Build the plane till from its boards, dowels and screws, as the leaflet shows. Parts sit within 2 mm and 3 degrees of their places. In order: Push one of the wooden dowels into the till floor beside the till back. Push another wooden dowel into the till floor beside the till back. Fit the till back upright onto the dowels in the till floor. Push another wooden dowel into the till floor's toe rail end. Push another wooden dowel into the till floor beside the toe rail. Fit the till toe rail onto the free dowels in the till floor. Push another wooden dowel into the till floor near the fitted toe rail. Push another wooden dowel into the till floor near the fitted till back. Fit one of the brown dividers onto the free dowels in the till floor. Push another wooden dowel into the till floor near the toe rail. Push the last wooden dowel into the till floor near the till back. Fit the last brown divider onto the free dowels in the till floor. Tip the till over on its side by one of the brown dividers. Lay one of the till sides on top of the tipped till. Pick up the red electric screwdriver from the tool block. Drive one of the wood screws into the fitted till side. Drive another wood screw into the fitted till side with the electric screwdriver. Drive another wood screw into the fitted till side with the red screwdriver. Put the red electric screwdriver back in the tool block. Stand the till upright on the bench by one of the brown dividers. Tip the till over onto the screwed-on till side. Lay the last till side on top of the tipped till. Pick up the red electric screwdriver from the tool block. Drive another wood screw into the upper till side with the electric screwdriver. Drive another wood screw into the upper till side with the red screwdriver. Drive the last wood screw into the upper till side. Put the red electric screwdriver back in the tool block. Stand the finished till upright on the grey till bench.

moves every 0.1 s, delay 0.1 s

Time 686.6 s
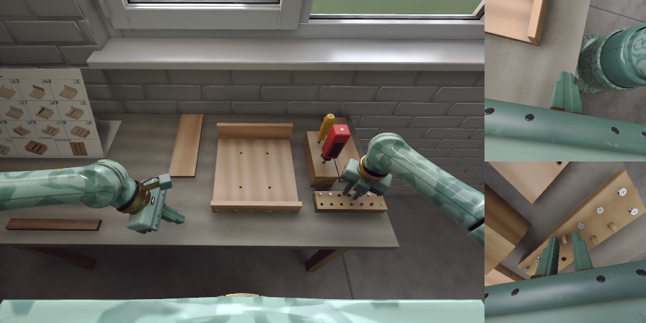C555 R584657330500600500586500449020e613586265 L462639303549587499501499400000e377559273 E500555

hold
hold
hold
R500500500500500500480
hold
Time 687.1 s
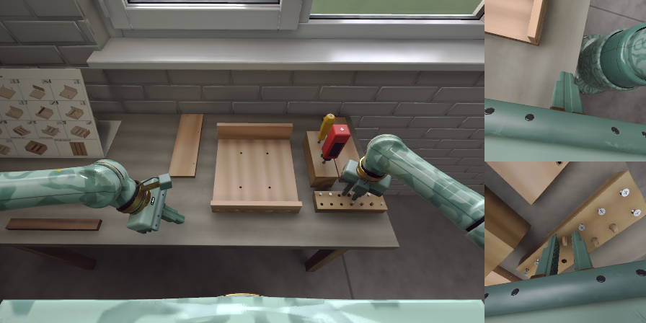C555 R584658330500600500586500449020e613587265 L462639303549587499501499400000e378559273 E500555

hold
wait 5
R500496499
R500491499
R500484500
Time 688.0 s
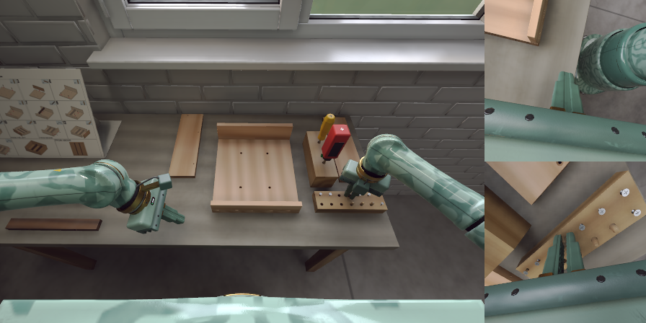C555 R583657330500600500586500449006e613586264 L462639303549587499501499400000e378559273 E500555

R499478500
R495473501e504494502
R487469502500499500500
R474467503500498500500
